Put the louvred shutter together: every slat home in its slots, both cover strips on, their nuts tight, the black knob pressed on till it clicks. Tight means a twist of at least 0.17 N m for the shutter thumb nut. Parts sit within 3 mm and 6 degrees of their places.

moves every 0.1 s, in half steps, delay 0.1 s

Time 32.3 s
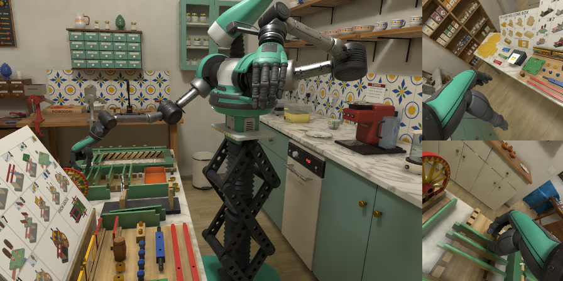C515 R368605537500600500402500481013t515533625i524561626m507560625r490540566l479539560e446558607 L523520428500600500522500598096t515512623i521394624m504394625r487393622l472396602e602497490

R500518500
R500516500t500504500i500496500m499498501
R502512501t500506500i500494500m499496501
Rt500506499i500494499m500495500
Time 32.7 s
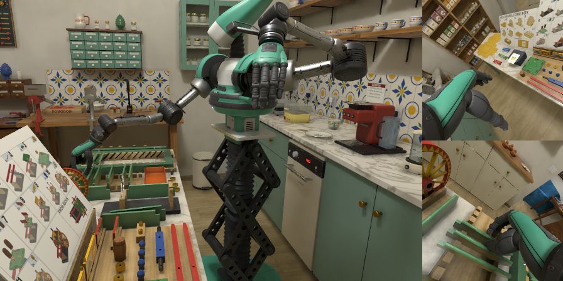C515 R368610537500600500402500481010t515534625i524560626m506559625r490540566l479539560e447558607 L522520428500600500522500598096t515512623i521394624m504394625r487393622l472396602e601497490

R503498499t500506500i500493500m500494500
Rt501501500i500498500m500496500
Rt501506498i499497499m500498499r500500499
R500496500t502512495i498496497m500496497r500500497l500500498
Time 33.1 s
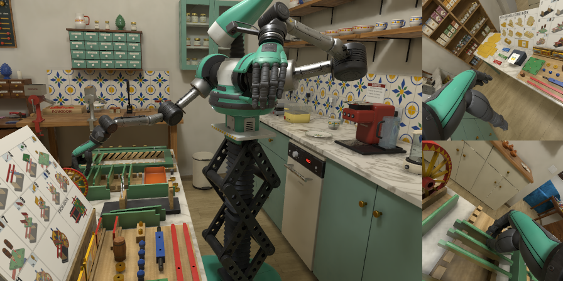C515 R368610537500600500402500481004t515536626i524555627m506555627r490540566l479539560e447559607 L522520428500600500522500598096t515512623i521394624m504394625r487393622l472396602e601497490

R502476501t502516494i498494497m500495496
R501450503r500500497l501500497
R504428516500500504500i499493498m499494497r500500497l501501497e488502530
R508420537498500511500r500500497e490510555
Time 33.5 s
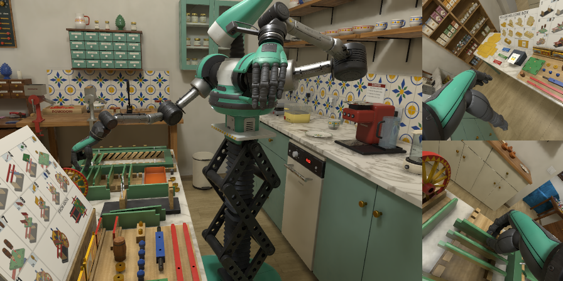C515 R368604537500600500402500481002t515538624i523556626m507556625r490540563l479539557e447559608 L522520428500600500522500598096t515512623i521394624m504394625r487393622l472396602e601497490

R515440568497500520500i499492497r500500497l500500498e499528593
R518464593497498528500t501513496r500500497l500500498
R523488608497498531500
R524494611496500533500r500501497l500501498
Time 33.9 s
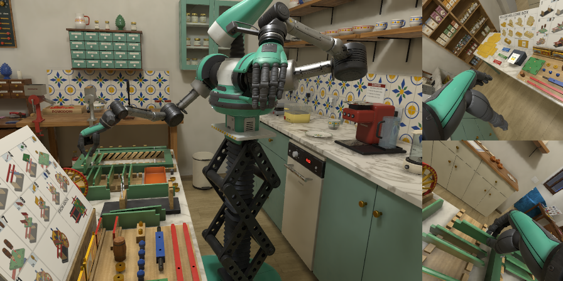C515 R370592551484599498403483481002t515538624i524555625m506556625r491540559l479540554e447564624 L522520428500600500522500598096t515512623i521394624m504394625r487393622l472396602e601497490

R522502610495500532500
R522508610494500534500
R522510610495500535500i498494498r499501499l500501499
R522514610496500533500e563488620
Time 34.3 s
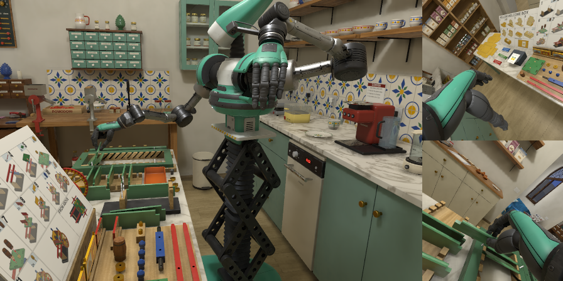C515 R374592573461592494410461482002t514538624i524555625m506556625r491541557l479540552e457570650 L522520428500600500522500598096t515512623i521394624m504394625r487393622l472396602e602497490

R521514609496498533500
R519516607496498533500r500502499l500501499
R518522598496500530500
R517532583496500526500
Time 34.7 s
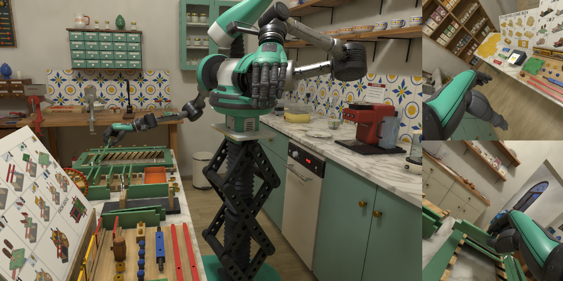C515 R377594594441581491421441482002t514539624i523556626m506556625r490542556l478542551e470566672 L522520428500600500522500598096t515512623i521394624m504394625r487393622l472396602e601497490

R512542554499500518500
R505544526499500509500e527508502
R500528507
R499512502
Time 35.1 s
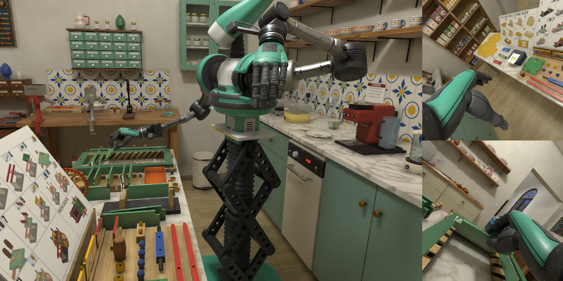C515 R379602603433574490428433483002t514538624i523556626m506556625r490543556l478542551e480565678 L523520428500600500522500598096t515512623i521394624m504394625r487393622l472396602e601497490

hold
hold
hold
R497500501497500501500
R495500501496502500500
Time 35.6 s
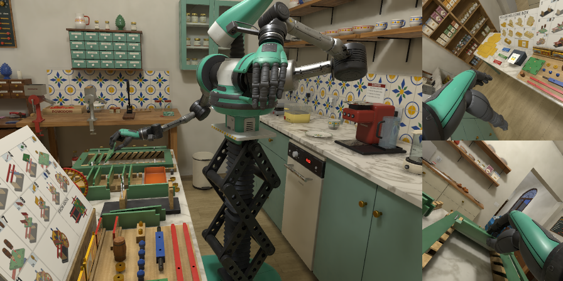C515 R379602604433574490428433483002t514539624i523556626m506556625r490543556l478542551e481566678 L523520428500600500522500598096t515512623i521394624m504394625r487393622l472396602e601497490

R495504501497502501500
R497508498502500501500
R499512497503500502500
R499510497504500500500
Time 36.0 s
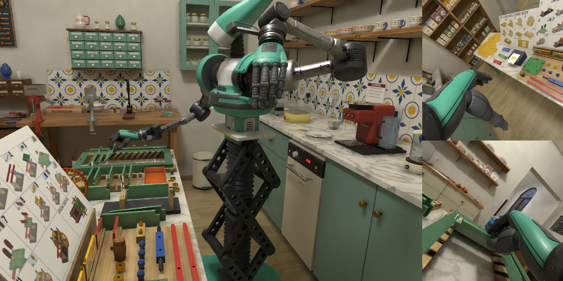C515 R378604603433574490428432484002t514539624i523556626m506556625r490543556l478542551e481567677 L522520428500600500522500598096t515512623i521394624m504394625r487393622l472396602e601497490

R499510497504502500500
R499506495503504502500
R499504490503504502500
R499502490502504501500
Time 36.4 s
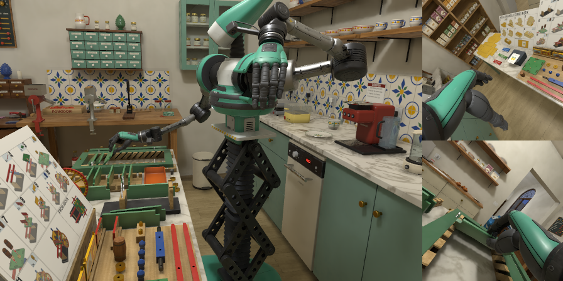C515 R377605603432573493429432483002t514539624i523556626m506556625r490543556l478542551e481568675 L522520428500600500522500598096t515512623i521394624m504394625r487393622l472396602e601497490

R500504496498502499500
R500506500494500499500
R499508502492500498500
R498508503492500498500
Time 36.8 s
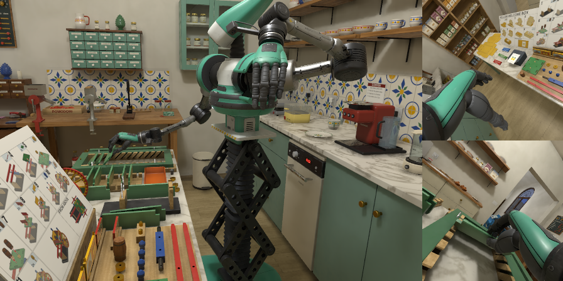C515 R377606602432573492428432485002t514539624i523556626m506556625r490543556l478542551e481570673 L523520428500600500522501598096t515512623i521394624m504394625r487393622l472396602e601497490

R495508501494498499500
R492508502496496500500
R485514502495496501500
R481520500495496501500
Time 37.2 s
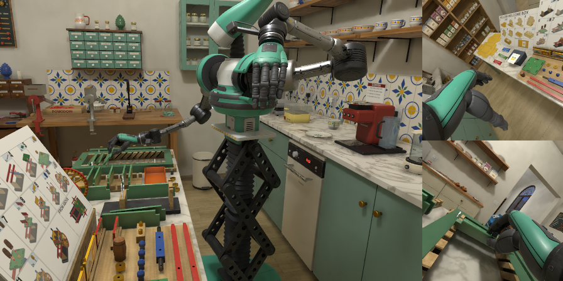C515 R376608603433573488428432487002t514539624i523556626m506556625r490543556l478542551e482570673 L523520428500600500522500598096t515512623i521394624m504394625r487393622l472396602e601497490

R479524499498498503500
R479522499500498504500
R482520499
R487514499499500502500e491506488
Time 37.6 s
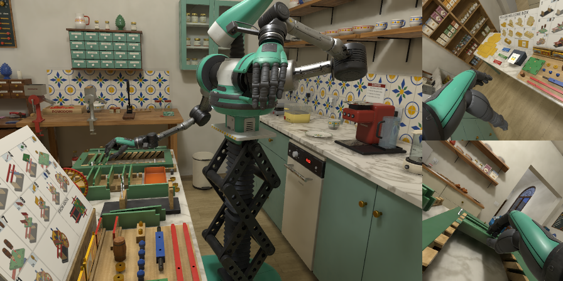C515 R372613602432572486429430487002t514538624i523556626m506556625r490543556l478542551e481572670 L523520428500600500522500598096t515512623i521394624m504394625r487393622l472396602e601497490

R492508498e493502493
hold
hold
hold
R500498500t501507498i500496499m500497499
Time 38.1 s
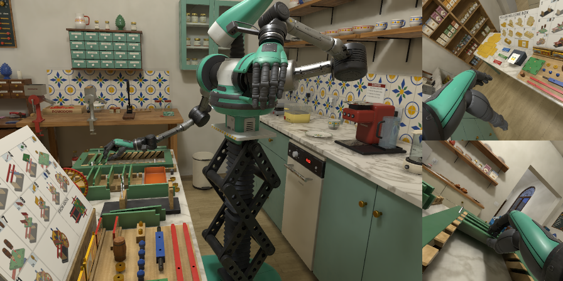C515 R371614602432571485430430488003t514538625i523555626m506556625r490543556l478542551e480573668 L523520428500600500522500598096t515512623i521394624m504394625r487393622l472396602e601497490

R502498501t500499500i500499500m500499500
R502498501i500501500m500501500
R503494502t500499500i499502500m500502500
R515482502t500499500i500503500m500503500
R525468501t500501500i500500499m500500499
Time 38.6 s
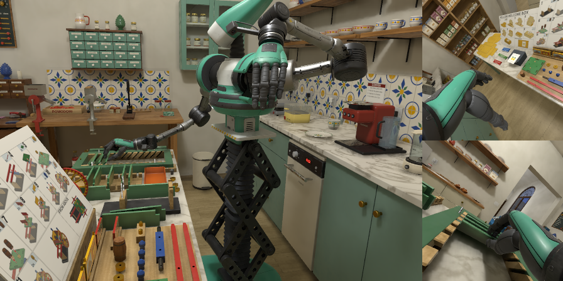C515 R371613602432571485430430488007t514536625i523557626m506558626r490543556l478542551e480573669 L522520428500600500522500598096t515512623i521394624m504394625r487393622l472396602e601497490

R524454487500500496500t500496500i500504500m500503500
R516446465503500488500r500499502l500499502
R504448432505500477500t501497499r500499504l500499503
R496460406508500467500i500501500m500501500l501498505e428496461
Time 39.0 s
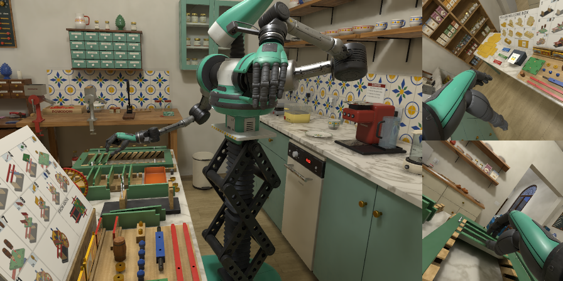C515 R376604598435575486426434487013t514533625i523561626m506560626r490542557l478542552e480570672 L523520428500600500522501598096t515512623i521394624m504394625r487393622l472396602e601497490

R492472390508498463500r500499506l500499503
R493482385510498461500r500500504l501498504
R495488385508498460500r500500503l501499504
R495488385508498460500r500500502l501499503
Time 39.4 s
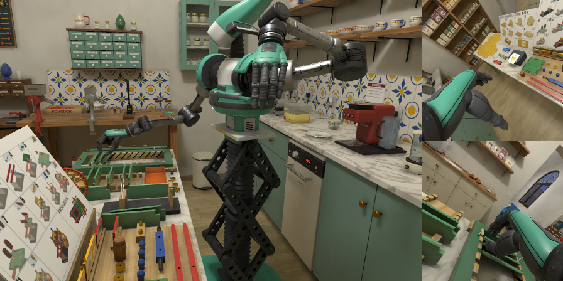C515 R375600577456589491412455484013t515533624i523561626m506561625r490541563l478539557e466571660 L522520428500600500522500598096t515512623i521394624m504394625r487393622l472396602e601497490

R493490385508498460500r500500502
R491496384510498461500l500500501
R492502387508498463500r500499501
R492508394506500466500r500499501
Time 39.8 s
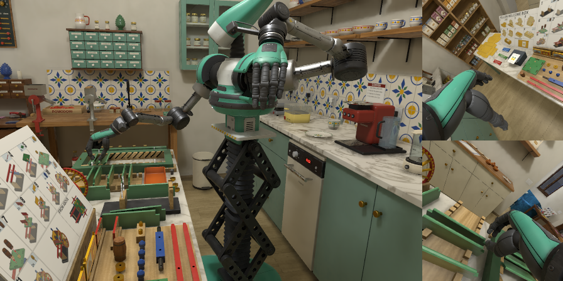C515 R374600554482598496403482481013t515533624i523561626m506561625r490541565l479539559e454570635 L523520428500600499522501598096t515512623i521394624m504394625r487393622l472396602e602497490

R494512417505500473500
R495516443504500482500
R498512473
R498504492499500497500
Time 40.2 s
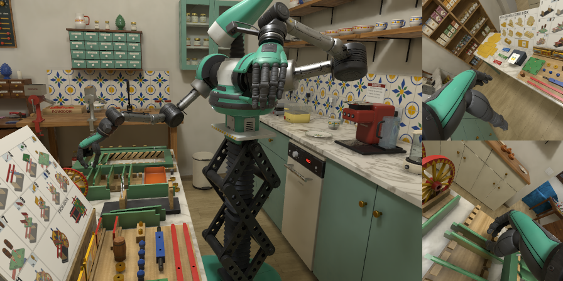C515 R374603538500600500402500481013t515533624i523561626m506561625r490540566l479539560e448562614 L522520427500600500522500598096t515512623i521394624m504394625r487393622l472396602e602497490

hold
hold
hold
hold
R500514500
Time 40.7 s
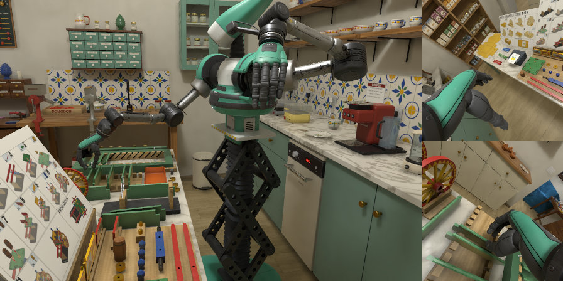C515 R374603538500600500402500481013t515533624i523561626m506561625r490540566l479539560e448562612 L523520428500600500522501598096t515512623i521394624m504394625r487393622l472396602e602497490

R499526502e499500502
R499528502
R497520501
R500518500
